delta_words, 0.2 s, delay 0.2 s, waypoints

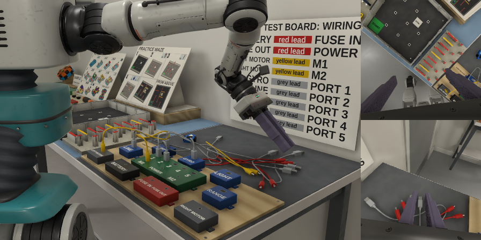R 283 288 844, 57 71 -41, -58 0 -81, 21. L -353 33 1165, 0 100 0, 100 0 -4, 128. Base. Camera 364, 0 25 97, 100 0 0

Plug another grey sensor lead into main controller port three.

R left 1 down 3 tipleft 1 L left 1 B500500500
